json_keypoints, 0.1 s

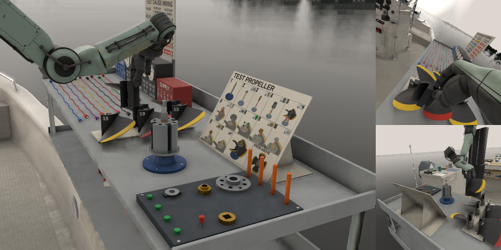R 580 353 1123, -18 8 -98, -7 99 10, 0, tips 24 49 145, 28 70 147, 7 61 142, -13 48 80. Base. Camera 424 -1087 1466, 22 92 -33, 97 -23 1
{"arm": {"points": [601.4, 342.6, 1240.3, 580.3, 342.8, 1121.7, 578.8, 362.6, 1123.7], "thumb": [24.4, 48.7, 145.3], "index": [28.5, 69.9, 147.4], "middle": [7.1, 61.4, 141.7], "ring": [-13.3, 48.1, 79.9]}, "base": [0.0, 0.0, 0.000]}

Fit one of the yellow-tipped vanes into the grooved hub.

{"arm": {"points": [628.7, 292.8, 1253.0, 606.3, 296.2, 1134.7, 604.7, 315.9, 1137.3], "thumb": [27.5, 84.9, 124.0], "index": [26.6, 52.0, 139.3], "middle": [6.3, 48.0, 133.3], "ring": [-13.3, 48.1, 80.0]}}
